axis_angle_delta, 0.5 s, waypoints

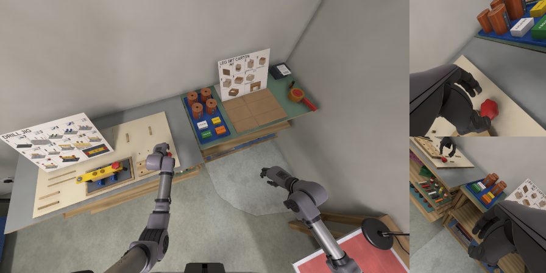R 310 -320 188, 0 0 -100, 82 57 0, 22, tips 15 29 124, 22 66 126, 5 65 125, -11 40 66, -27 38 60. L 482 242 80, 0 0 -100, -99 -13 0, 48, tips 15 -15 124, 23 -78 126, 5 -79 125, -11 -40 66, -27 -38 59. Base. Head 0 66. Camera 220 0 928, 41 0 -91, 0 -100 0

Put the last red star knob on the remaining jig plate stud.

right position: 0.0 0.0 0.0; gripper: 2.1; thumb: 0.0 0.1 0.0; index: 0.0 0.1 0.0; middle: 0.0 0.0 0.0; ring: 0.0 0.0 0.0; little: 0.0 0.0 -0.1
left position: 0.2 0.0 -3.4; rotation: 0.08 0.62 -0.78 0.1; gripper: 3.9; thumb: 0.0 -0.5 0.0; index: -0.1 0.6 0.0; middle: 0.0 0.5 0.0; ring: 0.0 0.0 0.0; little: 0.0 0.0 0.0
base: 0.0 0.0 0.0
